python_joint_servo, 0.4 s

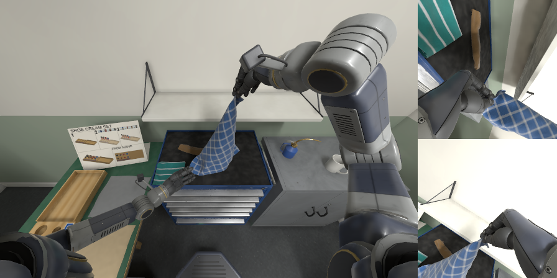R joints 33 89 -40 114 57 -97 54, 482 -81 1506, 36 27 -89, 90 14 41, 0, tips 13 45 125, 22 49 125, 4 51 127, -13 47 122, -28 49 109. L joints 77 51 -134 91 41 28 141, 458 83 1149, 32 -86 41, -75 4 66, 0, tips 15 -40 125, 23 -49 125, 4 -47 125, -13 -47 122, -27 -49 110. Torso joints 835. Base. Head 0 46. Camera 115 1 1698, 70 0 -72, 0 -100 0
right.servo_j([0.574, 1.552, -0.693, 1.982, 0.996, -1.697, 0.944])
right.gripper.move(0.000)
right.move_thumb(0.013, 0.045, 0.125)
right.move_index(0.022, 0.049, 0.125)
right.move_middle(0.004, 0.051, 0.127)
right.move_ring(-0.013, 0.047, 0.122)
right.move_little(-0.028, 0.049, 0.109)
left.servo_j([1.346, 0.897, -2.341, 1.589, 0.716, 0.490, 2.461])
left.gripper.move(0.000)
left.move_thumb(0.015, -0.040, 0.125)
left.move_index(0.023, -0.049, 0.125)
left.move_middle(0.004, -0.047, 0.125)
left.move_ring(-0.013, -0.047, 0.122)
left.move_little(-0.027, -0.049, 0.110)
torso.move(0.835)
base.move(0.000, 0.000, 0.000)
head.move(0.002, 0.798)

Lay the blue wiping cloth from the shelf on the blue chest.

right.servo_j([0.640, 1.449, -0.673, 2.005, 1.018, -1.653, 0.883])
right.move_thumb(0.016, 0.061, 0.119)
right.move_index(0.020, 0.040, 0.121)
right.move_middle(0.004, 0.044, 0.124)
left.servo_j([1.381, 1.008, -2.291, 1.692, 0.694, 0.330, 2.382])
left.move_thumb(0.018, -0.068, 0.112)
left.move_index(0.019, -0.034, 0.118)
left.move_middle(0.005, -0.039, 0.121)
left.move_ring(-0.013, -0.048, 0.122)
